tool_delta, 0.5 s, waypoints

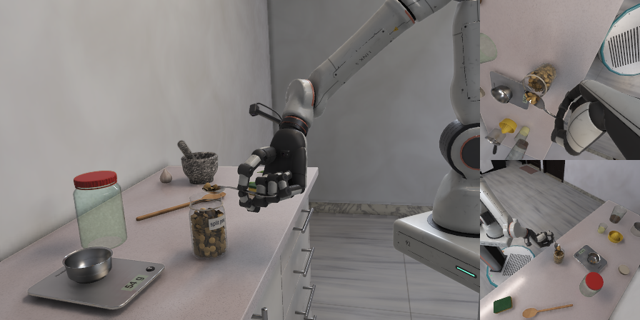R -14 272 856, -59 12 -80, 7 99 9, 0, tips 27 56 154, 29 74 156, 9 64 89, -15 61 79, -31 59 73. Camera 430, -1 23 97, 100 6 0

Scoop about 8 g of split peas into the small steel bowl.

R503513492503496465501t503513493i500487492m500500500r501500500l501500500
